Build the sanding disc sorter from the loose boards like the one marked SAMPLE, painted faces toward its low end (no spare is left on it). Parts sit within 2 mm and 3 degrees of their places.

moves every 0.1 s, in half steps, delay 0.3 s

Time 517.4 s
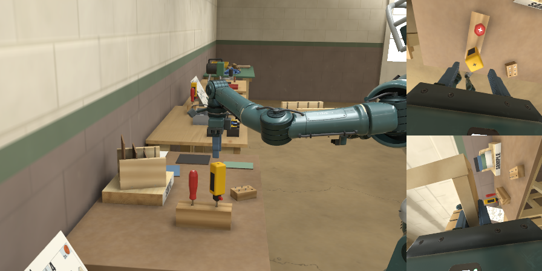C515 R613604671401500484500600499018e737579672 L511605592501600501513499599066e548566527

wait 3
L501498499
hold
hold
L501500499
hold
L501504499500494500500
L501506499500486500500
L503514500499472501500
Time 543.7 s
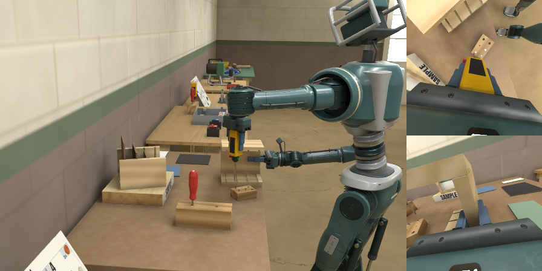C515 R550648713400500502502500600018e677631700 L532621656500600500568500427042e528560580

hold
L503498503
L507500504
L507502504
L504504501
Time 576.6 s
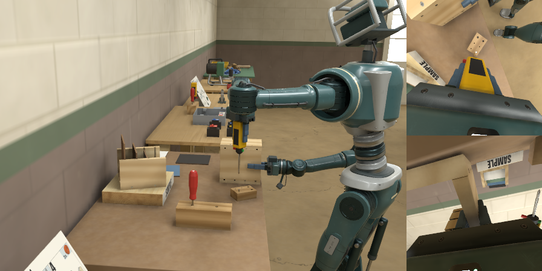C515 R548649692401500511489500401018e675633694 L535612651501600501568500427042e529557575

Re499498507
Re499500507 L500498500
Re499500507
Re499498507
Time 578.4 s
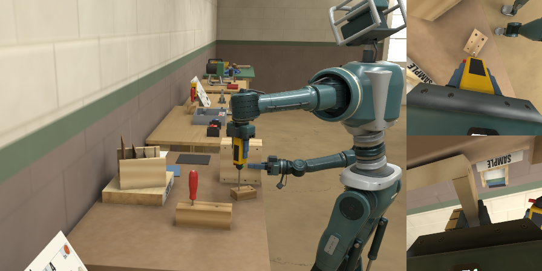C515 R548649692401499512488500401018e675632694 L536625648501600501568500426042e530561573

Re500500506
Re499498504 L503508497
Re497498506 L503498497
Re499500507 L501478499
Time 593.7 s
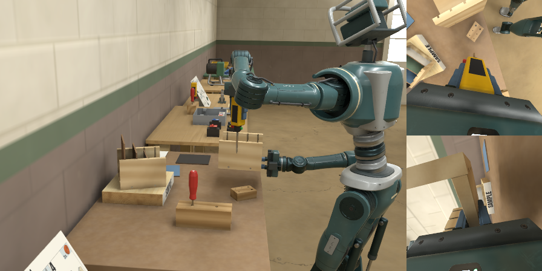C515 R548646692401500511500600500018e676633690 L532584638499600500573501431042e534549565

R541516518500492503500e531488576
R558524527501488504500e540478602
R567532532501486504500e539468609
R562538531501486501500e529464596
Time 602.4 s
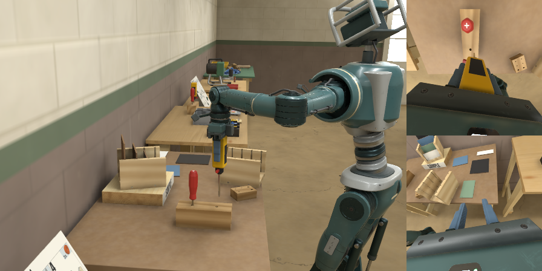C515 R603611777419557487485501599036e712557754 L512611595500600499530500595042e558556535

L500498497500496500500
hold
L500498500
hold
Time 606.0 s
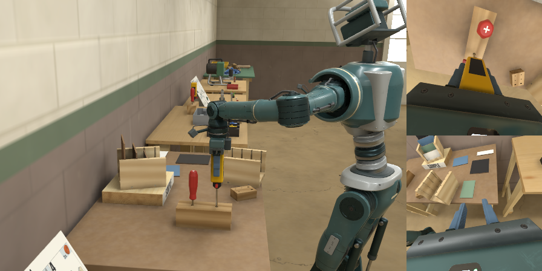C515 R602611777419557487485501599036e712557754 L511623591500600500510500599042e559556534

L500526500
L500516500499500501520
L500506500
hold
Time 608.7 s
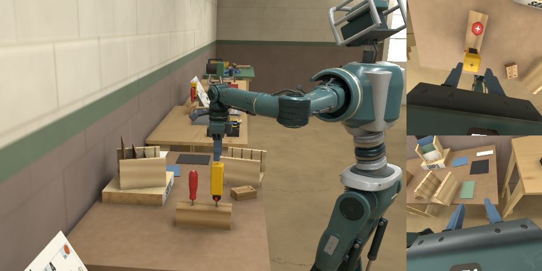C515 R600613776418556489487500599050e711557755 L511608594499600503516497599047e559556534

R424562461501516510533 L515502613534552514500
R425562459500514503500 L515506616535552518500
R425562459499512496500 L515508613535550521500
R425566459497510492500 L515508613535548524500
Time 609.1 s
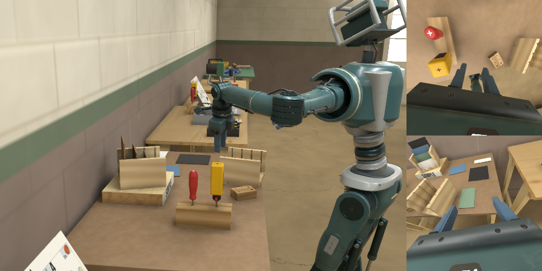C515 R586624769411546498496498600086e701566758 L514606615499597525548479585036e555556537

R425568456499510484500 L516506615535548527500
R428570459499510479500 L516506615535546530500e462502538
R433566468499508479500 L513506615535544535500e461504543
R443566472499504482500 L513506612535540538500e461506548
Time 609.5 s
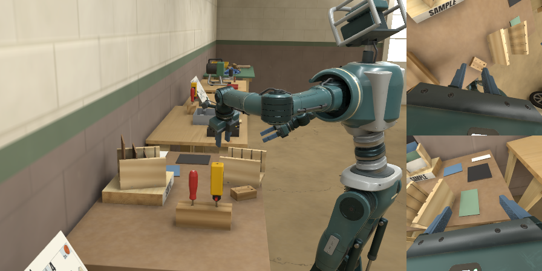C515 R569637760412547505505499600110e682572760 L518608639500587549578470554036e548556543

R456562482499502487500 L513506606534536537500
R466554492499502493500 L513502598533534535500
R480542497 L510504572524524527500
R489524500 L506502548516514518500
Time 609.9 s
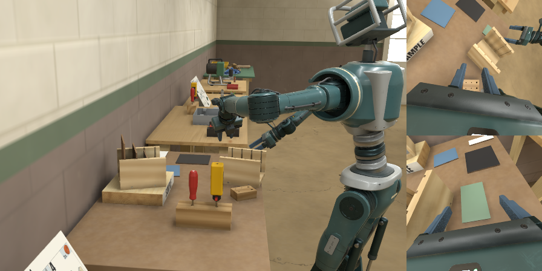C515 R555652753420559509510500599110e656570756 L522609663500572569596481519036e540557553

R496510501 L503500523507506510500
hold
L500500500
hold
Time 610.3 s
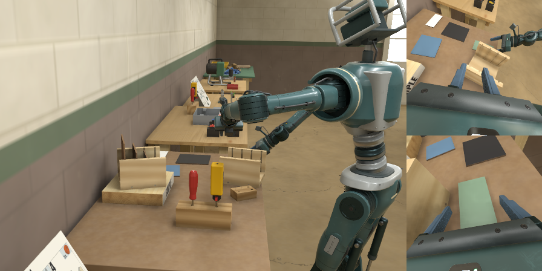C515 R550661752422562509511500599110e648576752 L525609679502559581600499499036e535560562

hold
R500500500
R496504499
R487510499
R483518500
R483528500501500501500
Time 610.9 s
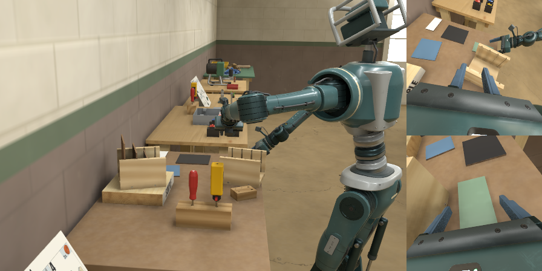C515 R550661752422562509511500599110e648577751 L525609680501558582600500498036e535560562

R489530500
R496524499
R500512500
hold
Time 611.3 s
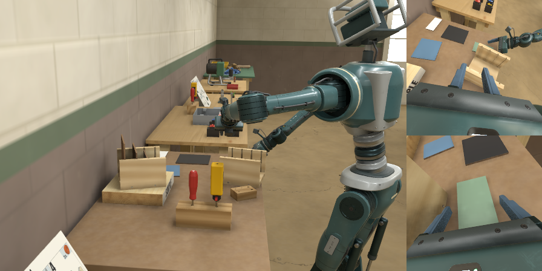C515 R546665752422561509511500599110e646581749 L525609680501558582600500498036e535560562

hold
hold
R500500500500500500495
hold
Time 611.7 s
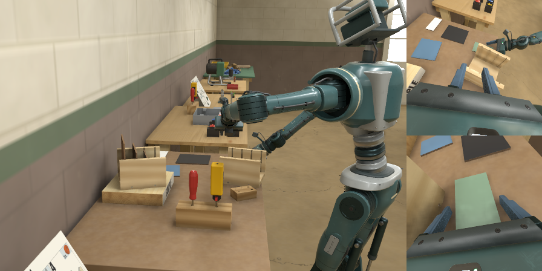C515 R546668752421561509511499599110e646585747 L525609680501558582600500498036e535560562

hold
R500500500500500500495
hold
R500500500500500500495
hold
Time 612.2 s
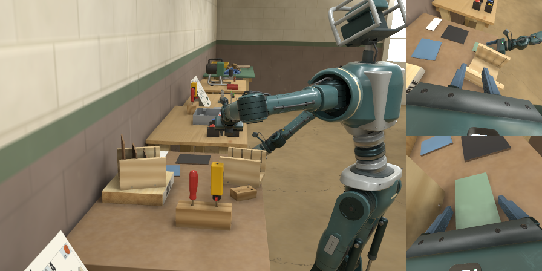C515 R546668752421561509511499599101e646585747 L525609680501558582600500498036e535560562

R500500500500500500495
hold
R500500500500500500495
hold
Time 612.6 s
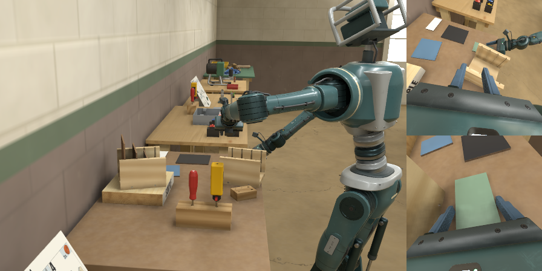C515 R546668752421561509511499599092e646585747 L525609680501558582600500498036e535560562

R500500500500500500495
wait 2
R500494500
R500484500
R499468501
R499456501
R500448500
R501448501
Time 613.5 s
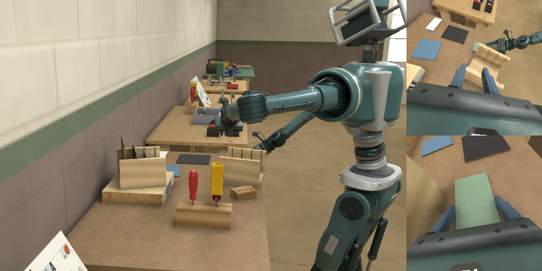C515 R546667752421561509511500599091e646584748 L525609680501558582600500498036e535560562

R501460501
R500476500
R500490500
hold
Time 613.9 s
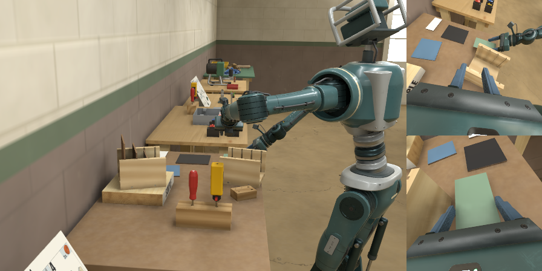C515 R546657752421561509511499599091e645573751 L525609680501558582600500498036e535560562

hold
R500486494501496501500 L503490500497502500500
R499468490504492501500 L508476500493506499500
R497440483510486504500 L518454499486510494500
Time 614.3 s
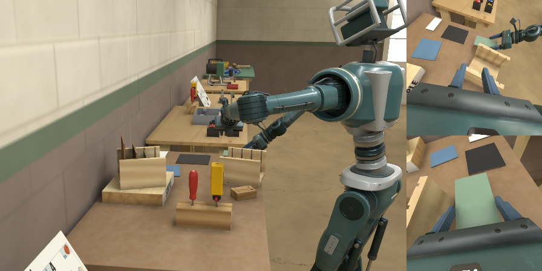C515 R546653752421561509511499599091e645570752 L525609680501558582600500498036e535560562

R497418475514478506500 L527436496479514490500
R497402469516472507500 L533418496475518489500
R498398465517470508500 L537410494472520489500e486460534
R496410456520466511500 L535412496472520489500
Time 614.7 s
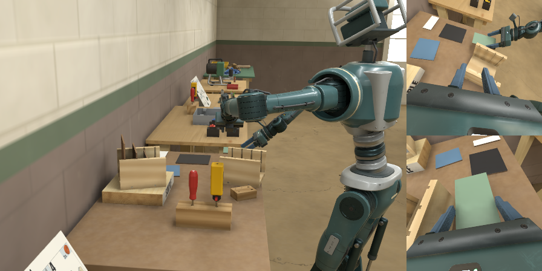C515 R546647750420560507505496600091e646565753 L527604680506562578600498494036e534559563

R496430451524460513500 L533424496473518490500
R493450445530456518500 L524446496480514492500
R493462439533452524500 L514464497489510494500
R496470434533452527500 L507482499494504497500
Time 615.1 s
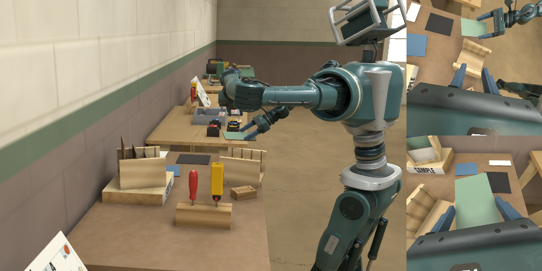C515 R545626742416555496484482597091e650551755 L534586678520575563598489482036e532551569

R497468435533452530500
R496466434534454531500
R496464436534456534500
R494462435534458537500
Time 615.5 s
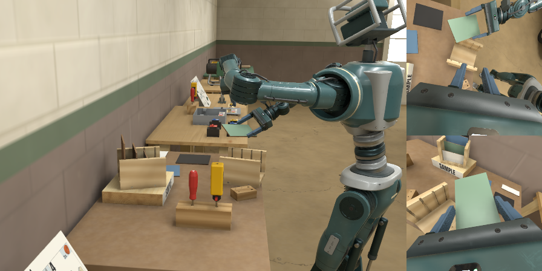C515 R543617729413545479458456580091e655556757 L538578678527581553596483476036e530547575

R497462438534462539500e513586484
R497458435533464544500e506584477
R497456438531466545500e500580472
R498458439531468545500e494574466
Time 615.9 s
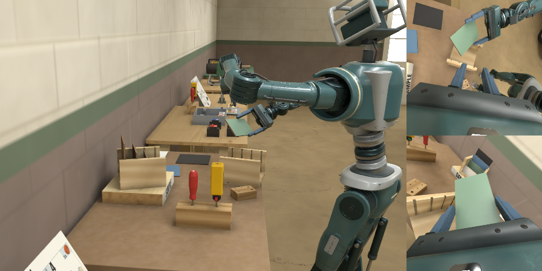C515 R542610716414532461451428549091e659571757 L538578678527581552596483477036e530547575

R498460445527472544500e489562466
R498470459520480534500e487544473
R498480473513486521500
hold
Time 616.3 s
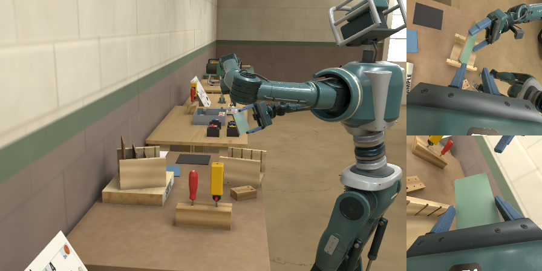C515 R542602702418518445468407517091e659588751 L538578678527581553596483477036e530547575

R501496496500498503500
hold
hold
hold
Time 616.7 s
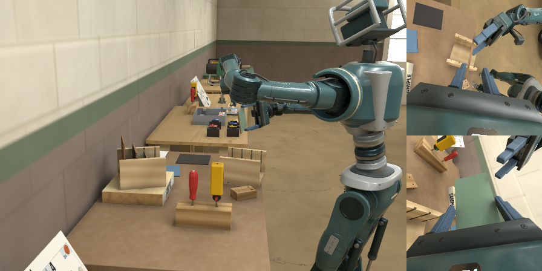C515 R541597696422511438483402504091e657594748 L538578678527581553596483477036e530547575

hold
L499506504
L499512510
L497524517499502501500
L499534524
L500538528
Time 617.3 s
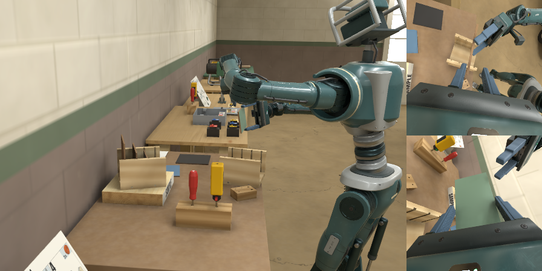C515 R542597696422510438483401504091e657594747 L538578678527581553596483477036e530548575

L503538525
L506534523
L509528517e497498514
L507520513e497498514
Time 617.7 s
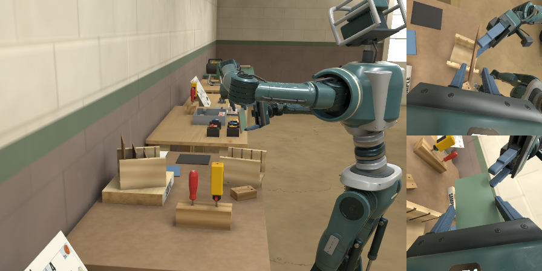C515 R541597696422510438483401504091e657594747 L537585683527581552596483476036e529549579

L504510507
L503506503
hold
hold
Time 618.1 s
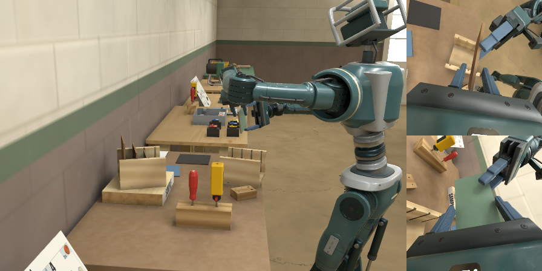C515 R541597696422510438483401504091e657594747 L539591686527581552596483476036e528550583

L500500500500500500464
hold
hold
hold
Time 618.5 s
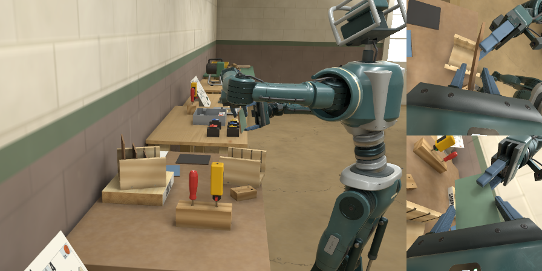C515 R541597696422510438483401504091e657594747 L539592687527581552596483476036e528550583

hold
hold
hold
hold
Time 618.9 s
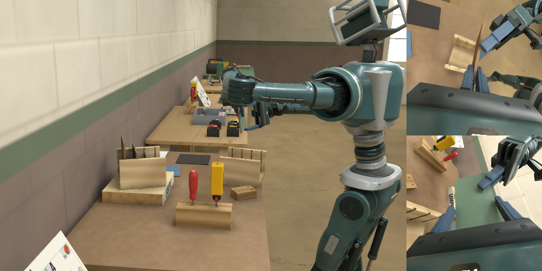C515 R541597696422510438483401504091e657594747 L539592687527581552596483476006e528550583

hold
hold
R500500500500500500517
hold
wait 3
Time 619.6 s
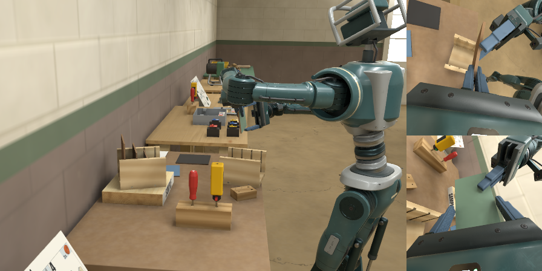C515 R541597696422510438484401504098e657594747 L539592687527581552596483476005e528550583

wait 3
R504500504
R513498510
R530498524
R548496539500500497500
R562502548494502489500 L501510507500500497500
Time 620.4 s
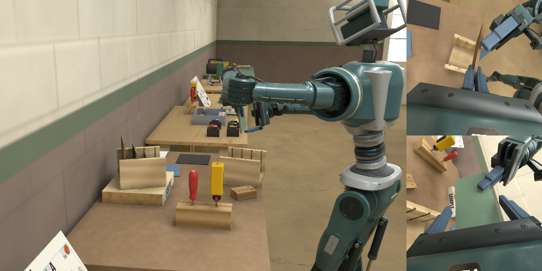C515 R542597696422510438484401504108e658594747 L539592687527581552596483476005e528550583

R567510549484506476500 L504530518500502494500
R565522548473512462460 L509558531499504490500
R561532544466516452460 L509584542499506484500
R561538541463518446460 L511596548499506482500
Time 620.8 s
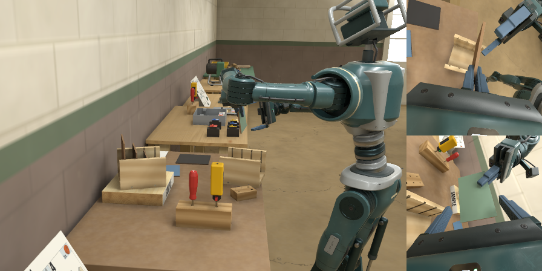C515 R551597704422512439480402506108e668593751 L539592687528581552595483476005e528551583

R562540539462520445463 L511596545497506483500
R562538539462524445500e554444517 L510576535499504487500
R564538541462526448500e552444513 L506552520499502493500
R564538541463528449500 L501524510500500497500
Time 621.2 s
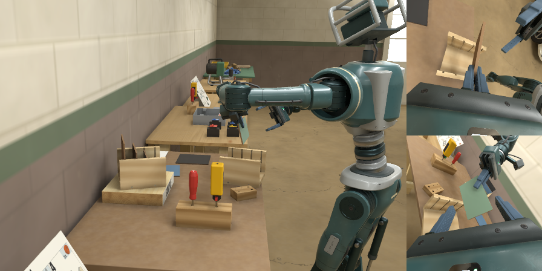C515 R565603713421523443453418531088e682584756 L541608696538578549592472472005e526559593

R564538541463530449500 L500508503
R562536539463532449500
R561536538464534453500
R550530532472530460500
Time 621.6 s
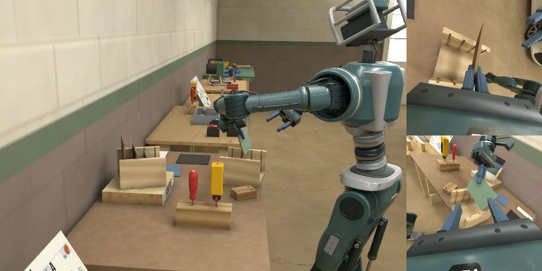C515 R579611721423538449437453561060e694573758 L543620701545576547589466471005e527566601

R535522524480522472500
R520512514487512484500
R509506506
hold
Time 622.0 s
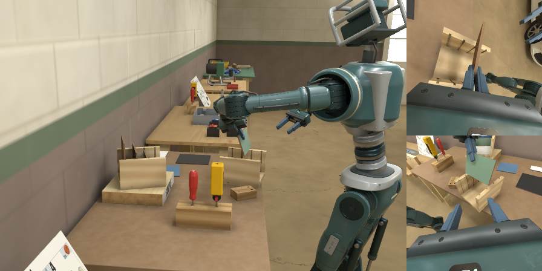C515 R591618729426550456445491583060e703566757 L543620701544576548589466471005e527566601

hold
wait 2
L503504500
L507508499
L510512499e500498500
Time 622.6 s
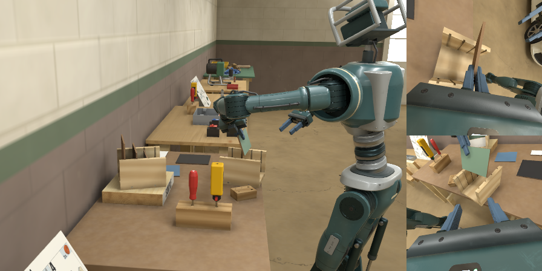C515 R594620731427553457449500586060e705565757 L543620701544576548589466471005e527566601

L508512500501502501500
L506510500
L501510499
L500506497
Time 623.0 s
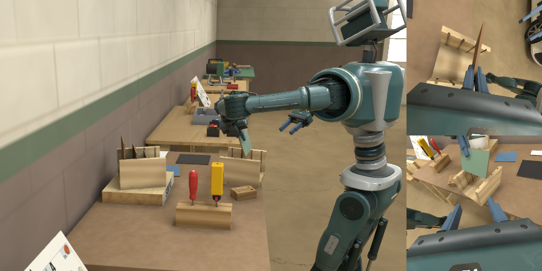C515 R594620731427553457449500586060e704565757 L544622701544576548589466471005e527566601

L499504496
L499502496
L499502496
L499502499497500500500
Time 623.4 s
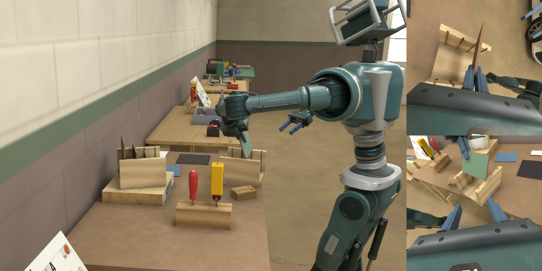C515 R594620731427553457449500586060e704565757 L545624701544576548589467470005e527567601

L500502500
L500502500496500501500
L499502501
L496502501
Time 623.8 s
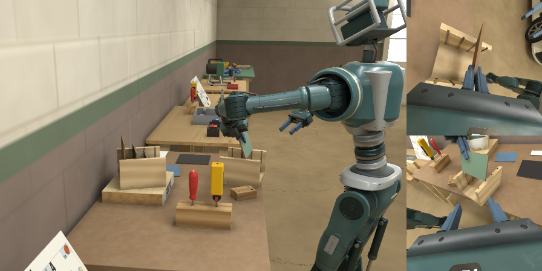C515 R594620731427553457449500586060e704565757 L544624700544576548589467470005e527567600

hold
L497498500501500504500
L500498500503500511500
L504498499506500520500
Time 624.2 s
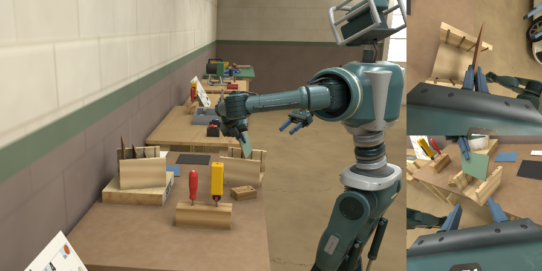C515 R594620731427553457449500586060e704565757 L544624701544577546590466471005e527567601

L507498499509500525500
L510498499509500528500
L511500497507500527500
L511504497509500523500
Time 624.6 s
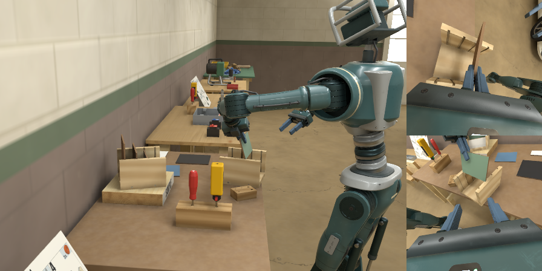C515 R594620731427553457449500586060e704565757 L545624700539579548592473470005e527565600

L508506497507500518500
L508506497504500516500
L507506499504500513500
hold
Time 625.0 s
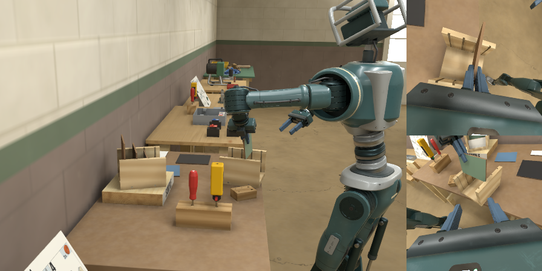C515 R594620731427553457449500586060e704565757 L548624699524582552595491469005e526561598

hold
hold
L501510499e500496506
L501524499
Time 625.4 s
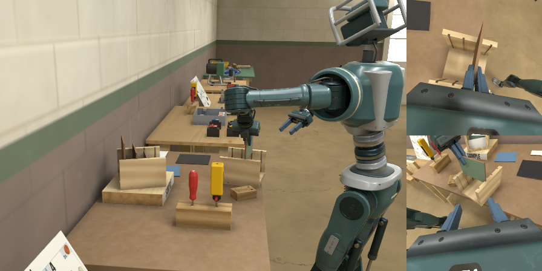C515 R594620731427553457449500586060e704565757 L549626699517582555595501469005e526561597

L501540501
L501554501
L500558500
L501558499
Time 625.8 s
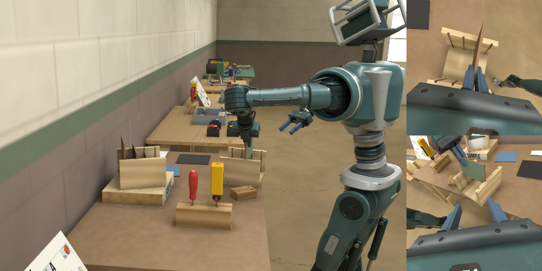C515 R594620731427553457449500586060e704565757 L550628699517582555595501469005e526560598

L501554499499500501500
L501546499
L501534499
L503524500
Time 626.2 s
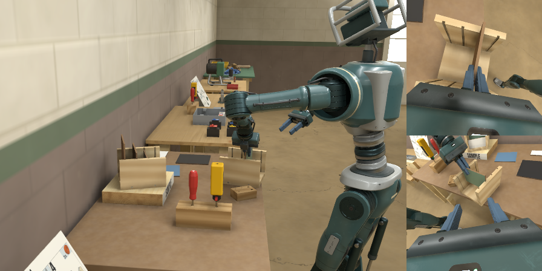C515 R594620731427553457449500586060e704565757 L550640699518582555595500469005e527567600

L503514500
L501510499
hold
hold
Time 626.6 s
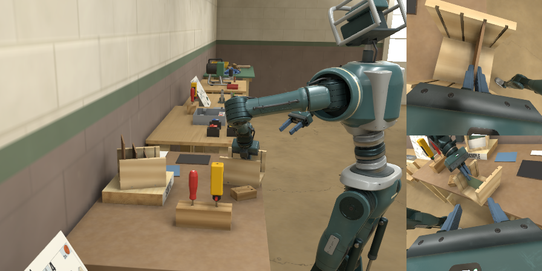C515 R594620731427553457449500586060e704565757 L550647699517582555595501470005e528571602

hold
L500500500500500500500
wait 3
L500500500500500500517
L500502500
L501504499
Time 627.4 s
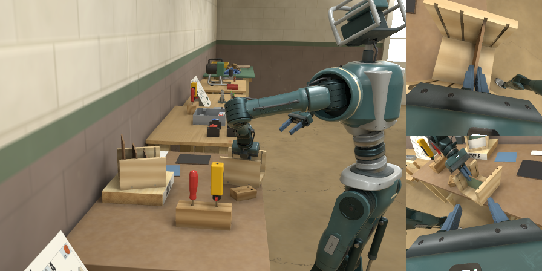C515 R594620731427553457449500586060e704565757 L550648699517582555595501470005e528571602

hold
L500500500
hold
L497492497
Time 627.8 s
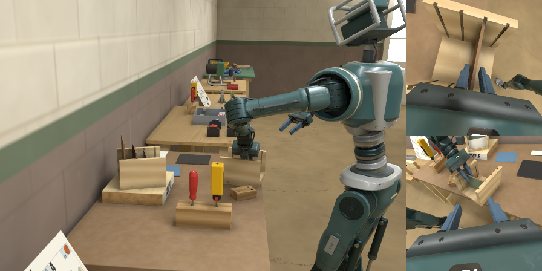C515 R594620731427553457449500586060e704565757 L550649699517582555595501470022e528571602

L497480489
L496460482
L494434480
L494418486
L497422494
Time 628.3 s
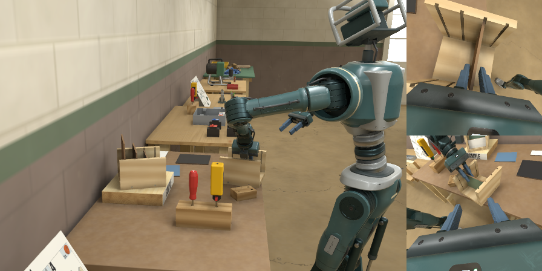C515 R594620731427553457449500586060e704565757 L550648699517582555595501470022e528571600

L501446499
L501474501
hold
L500500500
